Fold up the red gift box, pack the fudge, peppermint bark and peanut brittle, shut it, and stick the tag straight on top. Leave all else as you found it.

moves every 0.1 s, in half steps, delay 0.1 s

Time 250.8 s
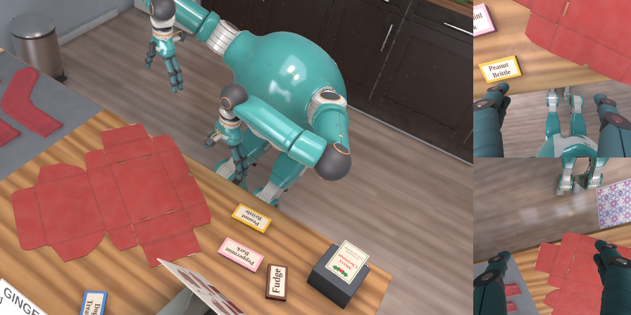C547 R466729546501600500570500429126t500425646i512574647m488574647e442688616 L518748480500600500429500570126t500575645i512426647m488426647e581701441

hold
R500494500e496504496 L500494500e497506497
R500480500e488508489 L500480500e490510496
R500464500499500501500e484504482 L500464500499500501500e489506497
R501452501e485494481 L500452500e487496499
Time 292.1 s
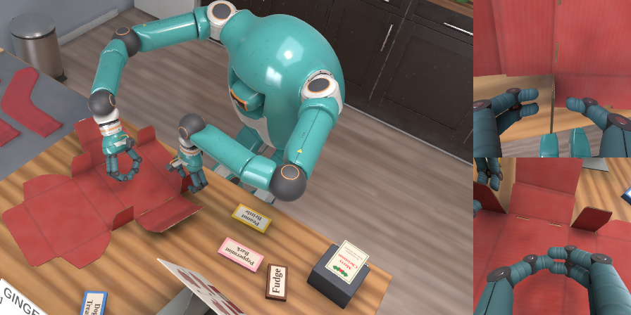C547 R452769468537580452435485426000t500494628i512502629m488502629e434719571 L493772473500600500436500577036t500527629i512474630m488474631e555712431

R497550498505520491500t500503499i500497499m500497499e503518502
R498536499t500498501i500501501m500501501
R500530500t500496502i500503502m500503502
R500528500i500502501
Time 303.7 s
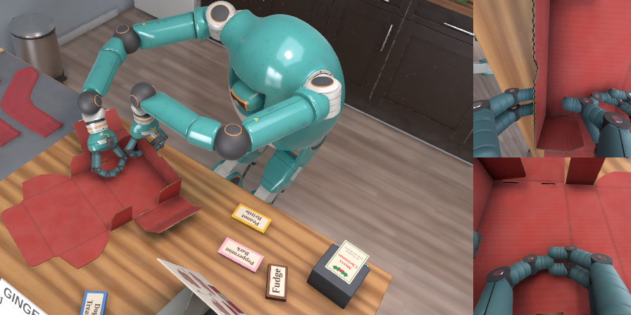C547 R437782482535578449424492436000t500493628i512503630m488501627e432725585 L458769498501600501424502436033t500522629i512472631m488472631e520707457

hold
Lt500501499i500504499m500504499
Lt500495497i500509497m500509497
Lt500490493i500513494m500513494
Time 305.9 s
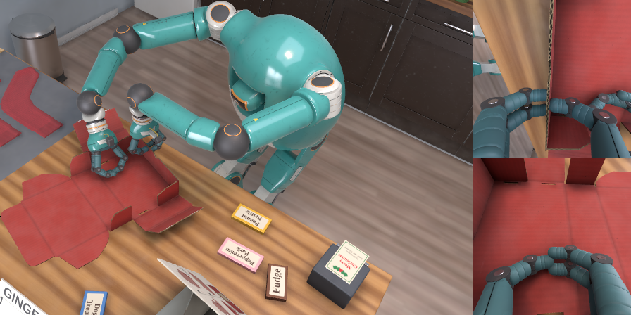C547 R437782482535578449424492436000t500493628i512503630m488502627e432725585 L459769499505600505423507436000t500504625i512488629m488488629e519708457

R498444506502504494500 L495524496
R497428500501512486500e491466511 L500524497
R499444502503522477500e494476513
R497456500502526471500e495486516
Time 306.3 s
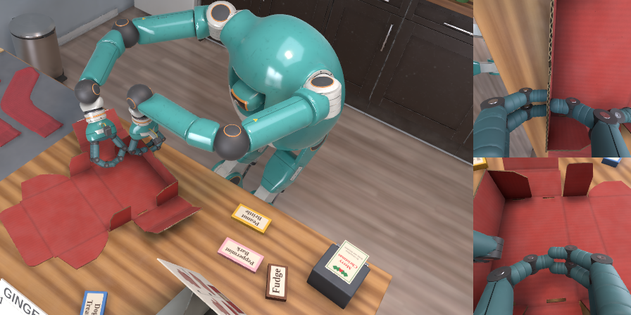C547 R437771483537577448419499441000t500494629i512503630m488503630e430720587 L459770499505600505423507436000t500504624i512488628m488489629e519708457

R494456501502526471500
R491456498504526472500
R487456494504526472500
R477468490504524472500
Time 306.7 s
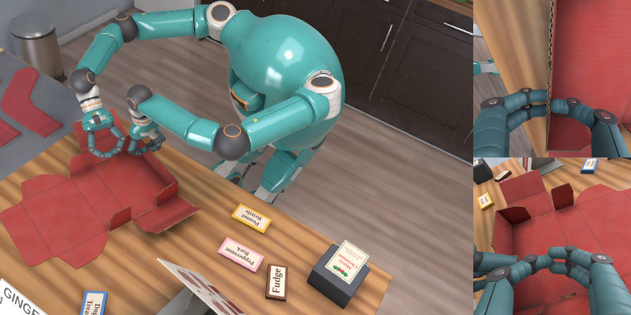C547 R436760483541570442411518459000t500494629i512503630m488503630e429717590 L459770499505600505423507436000t500505624i512488628m488489628e519708457

R467476484503526474500
R462484478503526474500
R459490475502526471500
R457496474502526471500
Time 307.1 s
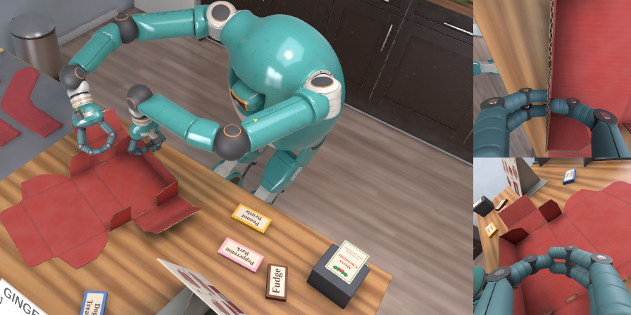C547 R429755480543563435410537477000t500494629i512503630m488503630e430717588 L459770499505600505423507436000t500505624i512488628m488489628e519708457

R456496475503526474500
R457496477503526474500
R459496475503526474500 L500522497
R459496475503526474500
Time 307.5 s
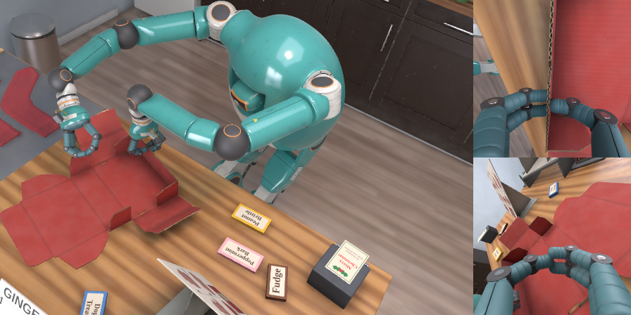C547 R420754474542556428417555495000t500494629i512503630m488503630e431719583 L459770499505600505423507436000t500505624i512488628m488489628e519708457

R459494475504526472500
R457496477504526472500
R457496477503526474500
R457498474503526474500
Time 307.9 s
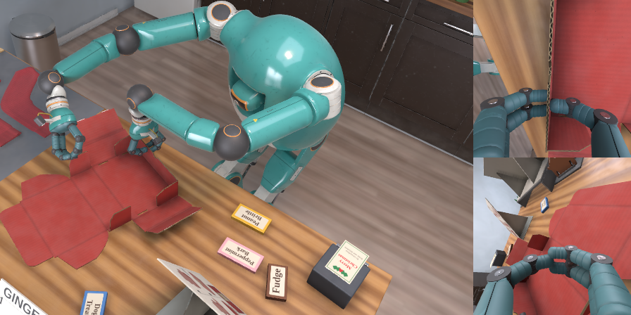C547 R411753469538550422430571511000t500494629i512503630m488503630e432720577 L459770499505600505423507436000t500505624i512488628m488489628e519708457

R457500474503526474500
R462512478504528472500
R468526482503526474500
R479544488503524477500
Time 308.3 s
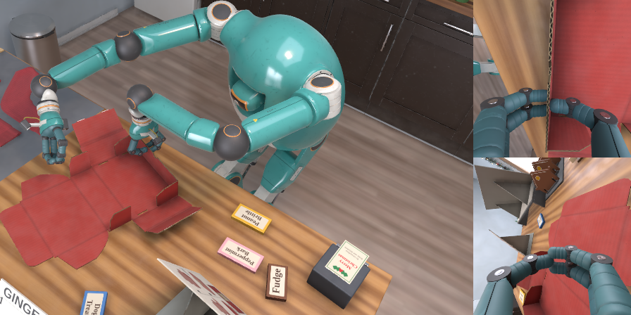C547 R403754465531545416450583525000t500494629i512503630m488503630e435720569 L459770499505600505423507436000t500505624i512488628m488489628e519708457

R489554491503522480500e506524502
R495558496501514486500e508524496
R497554498e512522484
R498538499e510516487
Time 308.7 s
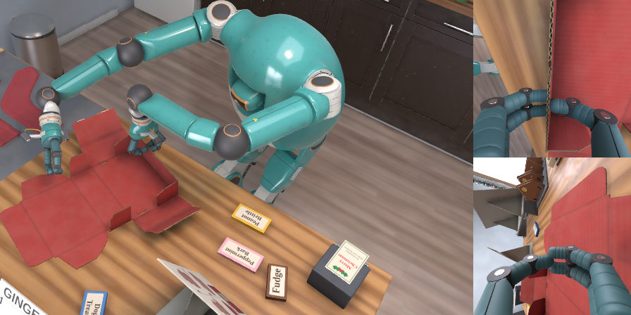C547 R401764463526542413464588532000t500494629i512503630m488503630e437725567 L459770499505600505423507436000t500504624i512488628m488489628e519708458

hold
hold
hold
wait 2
R496504499
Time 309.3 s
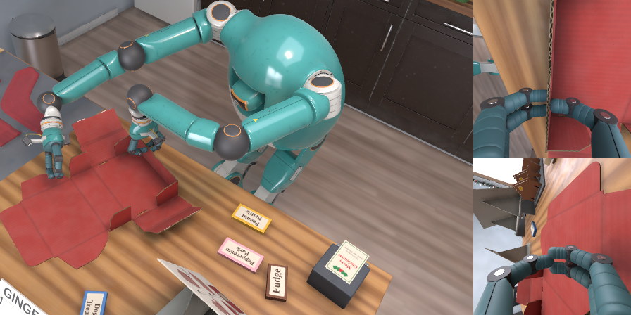C547 R402767463526542413464588532000t500494629i512503630m488503630e438727565 L459770499505600505423507436000t500504624i512488628m488489628e519708457

R494504498
hold
hold
hold
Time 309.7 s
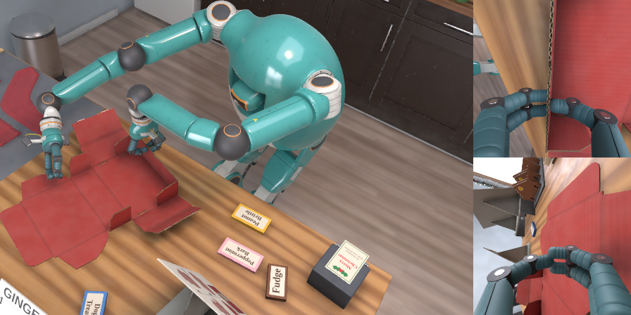C547 R401767463526542413464588532000t500494629i512503630m488503630e439727564 L459770499505600505423507436000t500504624i512488628m488489628e519708457

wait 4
R511504509
R525504520499498502500
R533494526495490509500
R534482522488482519500
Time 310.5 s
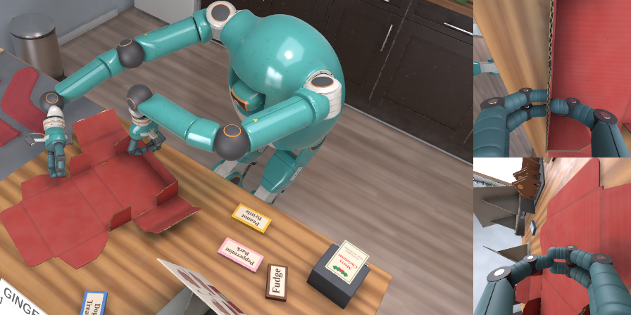C547 R404768465526542413463587531000t500494629i512503630m488503630e436729572 L459770499505600505423507436000t500504624i512488628m488489628e519708457

R531480519484478523500
R528484519484478523500
R530484521484478523500
R531486522483478522500
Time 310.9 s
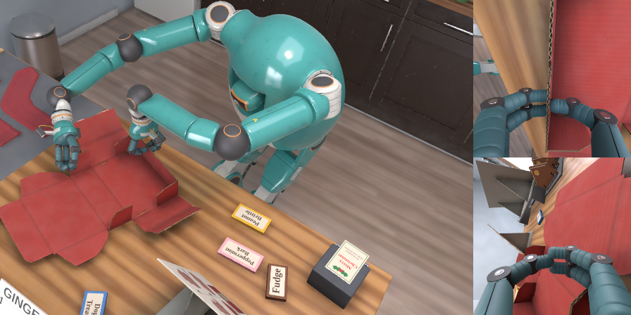C547 R411763470532538413446583516000t500494629i512503630m488503630e434730581 L459770499505600505423507436000t500504624i512488628m488489628e519708457

R528490522481478524500
R530494523483480522500
R531498525481480521500
R531502525481482521500
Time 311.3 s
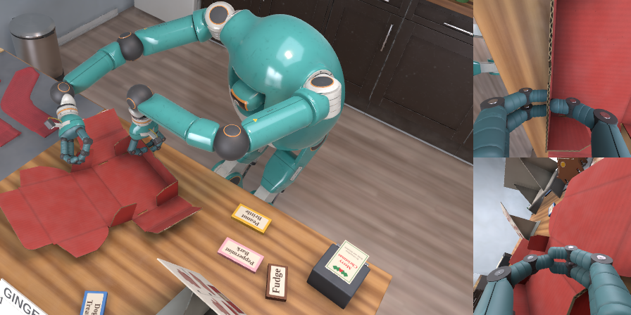C547 R417759474539533414430571495000t500494629i512503630m488503630e434733587 L459770499505600505423507436000t500504624i512488628m488489628e519708457

R531504525481482521500e502518530
R531508525480482520500e505518529 L498522496
R530512526480484520500
R530514526480484520500
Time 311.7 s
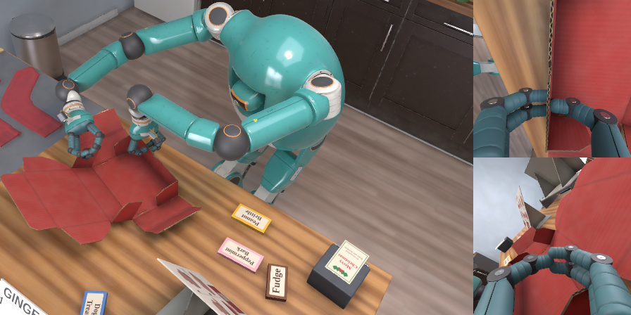C547 R423757479546527416421555475000t500494629i512503630m488503630e434736592 L459770499505600505423507436000t500504624i512488628m488489628e519708457

R530518526480484520500
R530522526480484520500 L497522495
R527526527480486520500
R526528525478486518500
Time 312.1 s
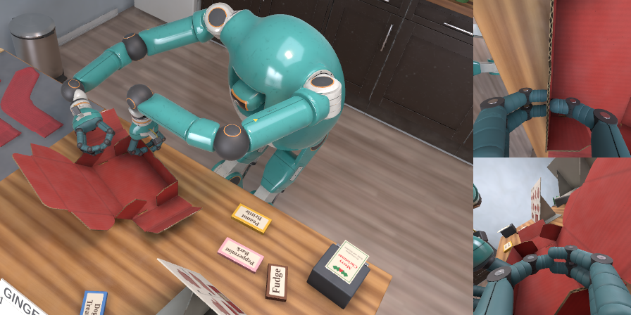C547 R429757485552523417416534457000t500494629i512503630m488503630e436740598 L459770499505600505423507436000t500504624i512488628m488488628e519708458

R524532524477488520500
R523536523477492520500
R520538520477494520500
R518540519479494517500
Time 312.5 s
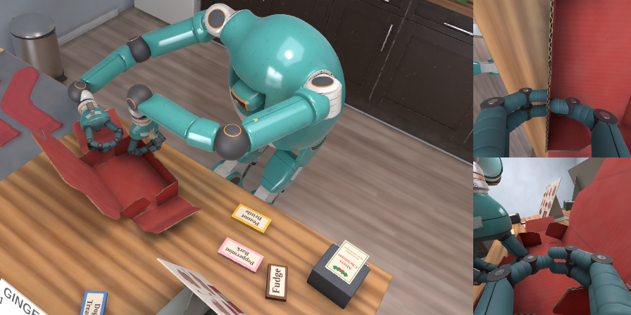C547 R435760490555519418416509446000t500494629i512503630m488503630e439746602 L459770499505600505423507436000t500504624i512488628m488488628e519708458

R511538511485496509500
R503534505493498502500
R500532503497498498500e507512501
R499532502498498496500
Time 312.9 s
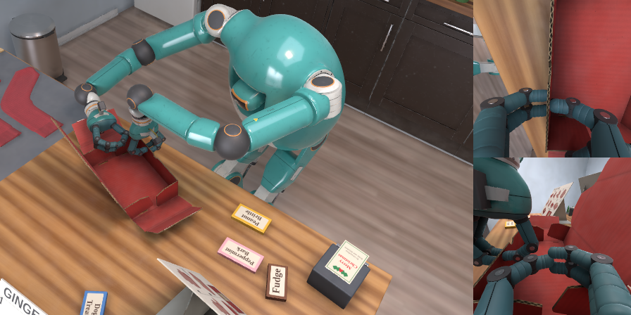C547 R438762493555515418418490444000t500494629i512503630m488503630e442751606 L459770499505600505423507436000t500504624i512488628m488489628e519708458

hold
R493530499
R493528499
hold
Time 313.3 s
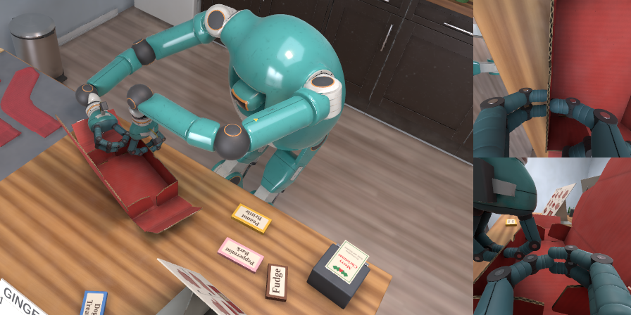C547 R439763493555515418419486443000t500494629i512503630m488503630e442751606 L459770499505600505423507436000t500504624i512488628m488489628e519708458

hold
hold
hold
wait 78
R494530501
